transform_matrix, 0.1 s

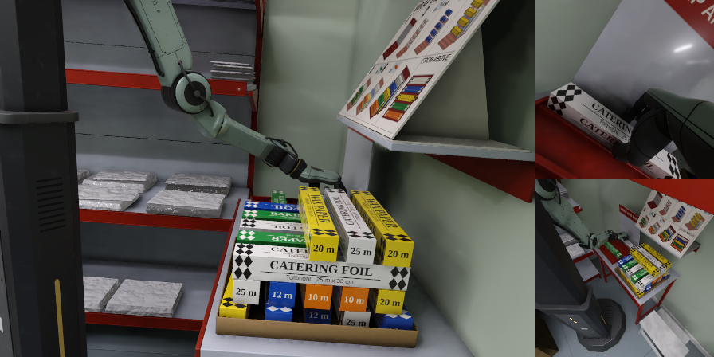R 668 -264 835, 22 -31 -92, 56 -73 38, 27, tips 19 26 149, 19 89 150, 8 54 76, -13 51 67. Base. Camera -382 -790 1210, 77 59 -25, 62 -78 7
matrix: 0.796 0.562 0.224 0.668 0.605 -0.733 -0.309 -0.264 -0.010 0.382 -0.924 0.835; gripper: 0.027; thumb: 0.019 0.026 0.149; index: 0.019 0.089 0.150; middle: 0.008 0.054 0.076; ring: -0.013 0.051 0.067
base: 0.000 0.000 0.000

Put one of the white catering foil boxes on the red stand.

matrix: 0.796 0.562 0.224 0.668 0.605 -0.733 -0.310 -0.264 -0.010 0.382 -0.924 0.838; gripper: 0.028; thumb: 0.019 0.024 0.149; index: 0.019 0.091 0.150
